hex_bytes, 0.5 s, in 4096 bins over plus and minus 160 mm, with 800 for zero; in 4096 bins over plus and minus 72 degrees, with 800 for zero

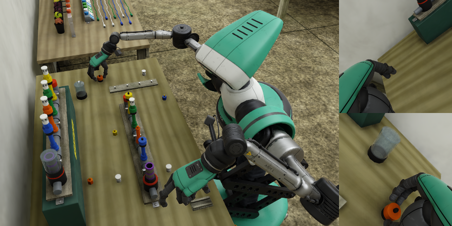R -368 977 1377, -4 100 -1, -90 -4 -43, 33, tips 15 22 124, 24 70 125, 6 70 125, -10 40 66, -21 39 60. L 38 729 494, 0 100 0, 96 0 27, 96, tips 15 12 123, 24 -105 124, 6 -106 125, -10 -40 66, -21 -39 59. Base. Camera 1001, 0 67 75, 100 1 0

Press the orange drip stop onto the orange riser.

800800800800800800E4B8027F78028017A78018007EC7F7800800800800800800800800800800800800000800800800800800800800800800800800800800800800800800800
